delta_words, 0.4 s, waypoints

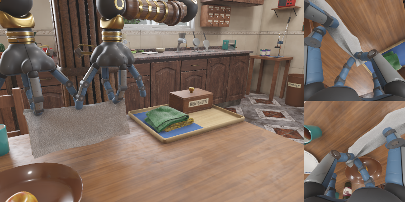R -318 201 545, 2 100 2, 63 0 -78, 5, tips 0 -14 175, 116 0 177, 0 11 173, -116 0 177. L -123 200 654, -2 100 -2, -63 0 78, 3, tips 0 13 176, 115 0 177, 0 -10 175, -116 0 177. Base. Camera 389, 0 30 95, 100 0 0

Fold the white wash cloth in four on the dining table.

R right 0 tipaway 0 close 5t500504497i500500500m499493496r499500499 L right 0 close 3t500494496i500500500m500509495r500500500 B500500500
